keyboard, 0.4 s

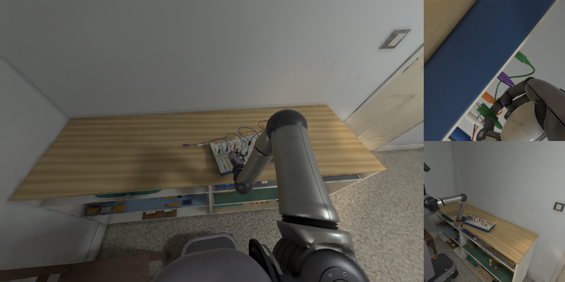R 144 599 395, 58 25 78, -80 -1 60, 2, tips 15 28 90, 16 46 91, 6 38 53, -9 37 46. Base. Head -8 52. Camera 673, 0 79 61, 100 0 0

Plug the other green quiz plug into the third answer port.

> a2 f1 s2 k1 j1 x2
